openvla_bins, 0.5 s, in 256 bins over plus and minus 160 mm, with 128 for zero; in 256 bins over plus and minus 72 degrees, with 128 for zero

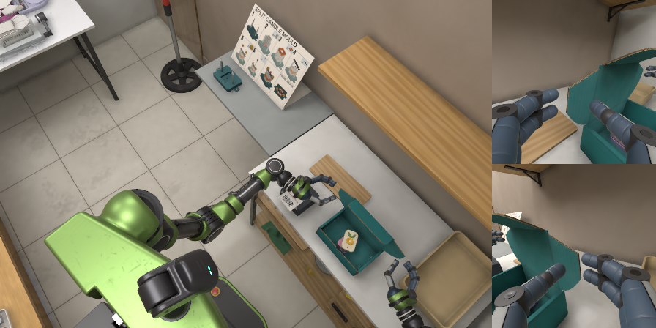R 546 355 1278, 22 -84 49, 98 20 -9, 20, tips 0 -19 145, 12 18 146, -12 18 147. L 329 103 1402, 100 7 5, -4 90 -44, 38, tips 0 28 145, 12 -27 146, -12 -27 146. Base. Camera 2271, 1 -44 -90

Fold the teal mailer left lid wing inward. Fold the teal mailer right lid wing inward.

132 108 138 127 128 128 41 128 128 128 128 128 128 128 128 128 151 130 127 128 128 128 33 128 122 127 128 133 127 128 132 127 128 128 128
